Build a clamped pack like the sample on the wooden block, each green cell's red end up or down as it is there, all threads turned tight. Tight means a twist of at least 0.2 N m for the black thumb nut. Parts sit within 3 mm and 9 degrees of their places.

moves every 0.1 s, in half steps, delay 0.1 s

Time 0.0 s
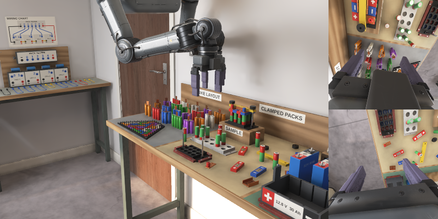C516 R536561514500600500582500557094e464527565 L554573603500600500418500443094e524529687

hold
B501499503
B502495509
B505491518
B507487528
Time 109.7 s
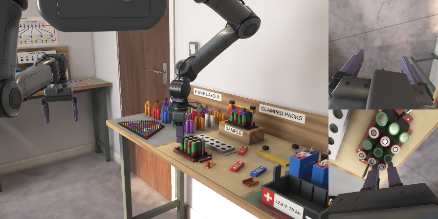C516 R514619549500600500483500401024e573502548 L401590527500600500598500519094e394545438

R500482502
R500464502500500500540
R504442498500494502540
R515428489500484500540
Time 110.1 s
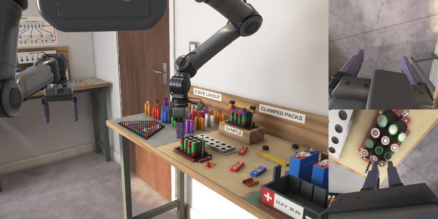C516 R514611549500600500485500401024e576498547 L400589528500600500598500519094e395545438

R541430472500460500540
R563442456500434500540
R578462445500418500536
R580482442498412500500
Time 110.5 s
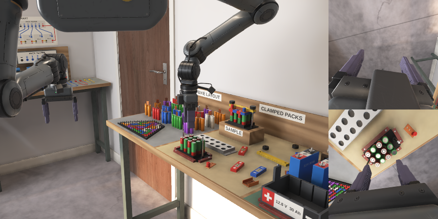C516 R527598540500600500530500404078e590486535 L401590528500600500598500519094e395545438

R580492444500414500500
R578496445500416500500
R578504445500416500500
R576510447500418500500
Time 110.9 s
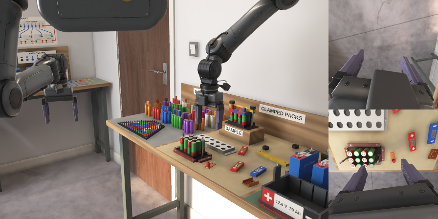C516 R544598528500600500582500442085e599475517 L401590528500600500598500519094e395545438

R577520447500418500500
R578534445500414500500
R582546444500412500500
R584554442500410500500
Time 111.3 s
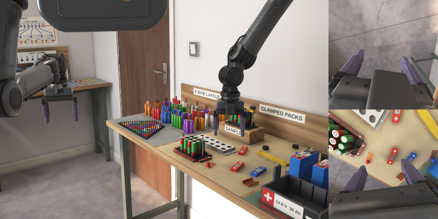C516 R562605516500600500600500503085e601469508 L401590528500600500598500519094e395545438

R582558444500410500500
R573562449502418500500
R560562460502434500500
R543558470500452500500
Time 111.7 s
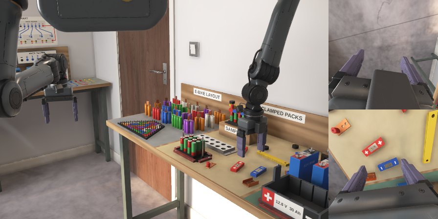C516 R578619504500600500580500560085e600476512 L401590527500600500598500519094e395545438

R526546482500468500500
R511522491500486500500
hold
R500500500
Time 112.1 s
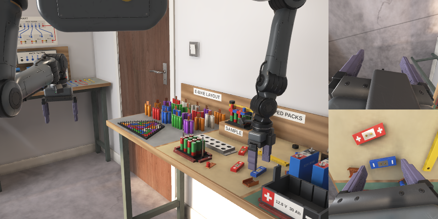C516 R582625502500600500571500571085e599482514 L401589528500600500598500519094e394545438

hold
R500506500
R500516500
R500528500e493526505
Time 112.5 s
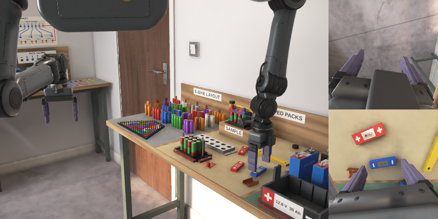C516 R582626502500600500571500571085e598483515 L401590528500600500598500519094e395545438

R500532500
R500526498500500500477
R500514502500500500500
R500504500
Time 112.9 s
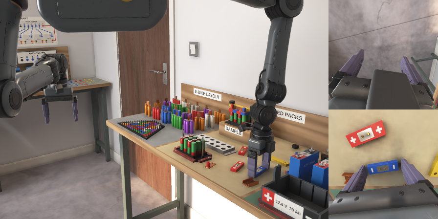C516 R582632502500600500571500571085e597489516 L401589528500600500598500519094e394545438

hold
hold
hold
R500496500
R500486500
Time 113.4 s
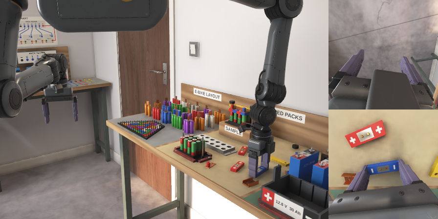C516 R582632502500600500571500570072e597489516 L401590528500600500598500519094e395545438

R491474507
R472458521500504500500
R448446537500506500500
R426442553500506500500
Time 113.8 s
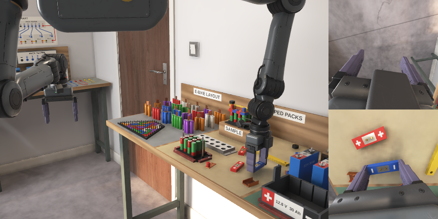C516 R577624505500600500572500569072e599481514 L401590528500600500598500519094e395545438

R412440562500508500500
R407442565498510500500
R407444567498510500500
R405446569500508502500
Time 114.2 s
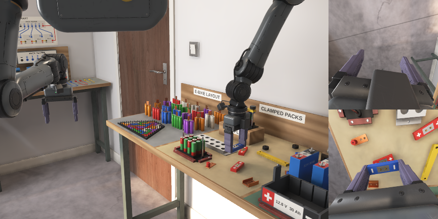C516 R558611519500600500577500564072e600477515 L401590527500600500598500519094e394545438

R407456565500508500500
R409478563500508500500
R420504558500508500500
R442532541500506500500
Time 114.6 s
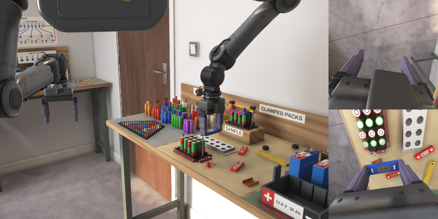C516 R538604533500600500580500559072e594485526 L401590528500600500598500519094e394545438

R466546523500504500500e465544547
R485540509
R498524504
R502512498
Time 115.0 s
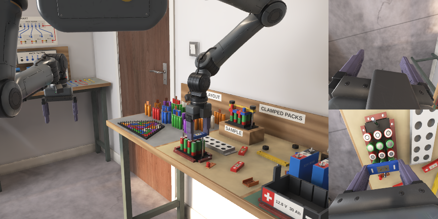C516 R531612538500600500582500557072e589492532 L401589528500600500598500519094e394545438

hold
hold
hold
R502504500
R504510500
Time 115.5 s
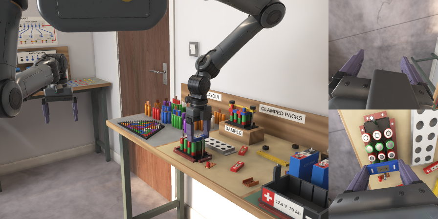C516 R531613538500600500582500557072e589493532 L401590528500600500598500519094e395545438

R502512498
R500510498
R498510500
R500510500
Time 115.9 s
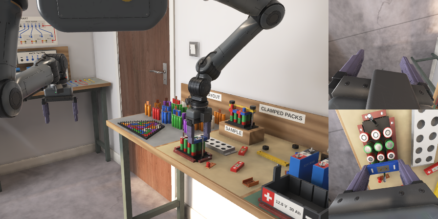C516 R532615538500600500582500557072e588494533 L401590528500600500598500519094e395545438

hold
hold
hold
R500502500500500500510
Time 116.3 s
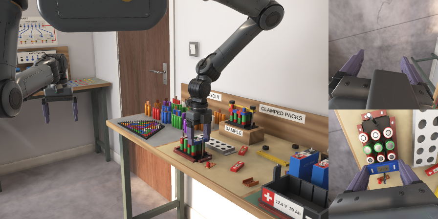C516 R532616538500600500582500557072e588494533 L401590528500600500598500519094e395545438

R500502500500500500507
hold
hold
hold
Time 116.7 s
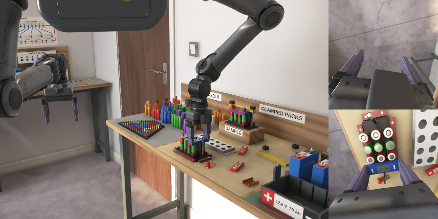C516 R532616538500600500582500557079e588494533 L401590528500600500598500519094e395545438

hold
R500492500
R500478500
R506470497500514500506
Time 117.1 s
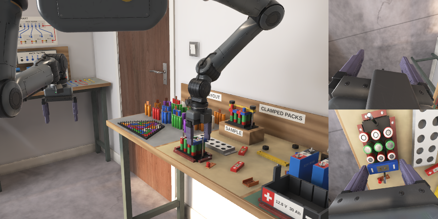C516 R532614538500600500582500557079e589493532 L401589528500600500598500519094e395545438

R515468489500538500500
R526470480498562500500
R533472473498578500500
R535476473500586500500
